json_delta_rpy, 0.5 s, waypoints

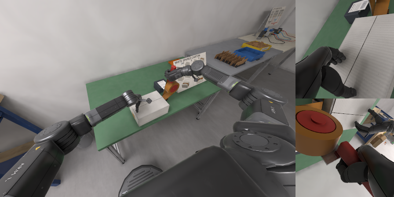R 582 -416 276, 97 8 -22, -18 84 -51, 0, tips 36 61 97, 19 32 82, 6 30 78, -8 26 75, -19 29 72. L 502 -156 119, 1 -1 -100, -86 51 -2, 80, tips 14 1 124, 21 -94 125, 4 -93 125, -12 -95 122, -28 -96 106. Base. Head -24 47. Camera 64 -36 688, 62 -27 -74, -41 -91 0

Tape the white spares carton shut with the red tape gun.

{"right": {"position": {"x": -1.8, "y": 22.4, "z": -3.9}, "rotation": {"roll": 1.9, "pitch": 0.8, "yaw": -0.1}, "thumb": {"thumb_x": -1.4, "thumb_y": 0.3, "thumb_z": -0.8}, "index": {"index_x": -0.1, "index_y": -0.7, "index_z": -2.4}, "middle": {"middle_x": 0.1, "middle_y": 1.2, "middle_z": -4.7}, "ring": {"ring_x": -0.3, "ring_y": 0.5, "ring_z": -4.1}, "little": {"little_x": 1.0, "little_y": 0.2, "little_z": -4.8}}, "left": {"position": {"x": -1.1, "y": 2.3, "z": -7.8}, "rotation": {"roll": 0.3, "pitch": 0.7, "yaw": 0.5}, "grip": 0.84, "thumb": {"thumb_x": 6.1, "thumb_y": -2.5, "thumb_z": 0.3}, "index": {"index_x": 0.1, "index_y": 0.0, "index_z": 0.0}, "middle": {"middle_x": -1.5, "middle_y": -4.6, "middle_z": 1.0}, "ring": {"ring_x": -0.1, "ring_y": -0.2, "ring_z": 0.0}, "little": {"little_x": 0.0, "little_y": 0.1, "little_z": 0.1}}, "base": {"forward": 0.3, "left": -0.3, "turn_left": 0.0}}
